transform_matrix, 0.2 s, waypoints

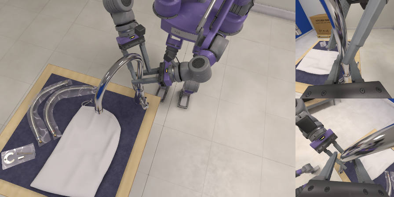R 539 -127 295, 38 45 -81, 76 -65 0, 48. L 536 -148 240, 18 -89 -41, -98 -20 0, 22. Camera 969 5 931, -46 -11 -88, -30 95 4
right matrix: 0.528 0.759 0.382 0.539 0.614 -0.652 0.445 -0.127 0.587 -0.001 -0.810 0.295; gripper: 0.048
left matrix: 0.083 -0.980 0.181 0.536 -0.400 -0.199 -0.895 -0.148 0.913 0.002 -0.409 0.240; gripper: 0.022

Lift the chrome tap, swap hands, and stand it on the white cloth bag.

right matrix: 0.527 0.758 0.383 0.539 0.614 -0.652 0.445 -0.126 0.587 0.000 -0.809 0.295; gripper: 0.011
left matrix: 0.077 -0.980 0.184 0.535 -0.398 -0.199 -0.896 -0.147 0.914 -0.004 -0.405 0.243; gripper: 0.000
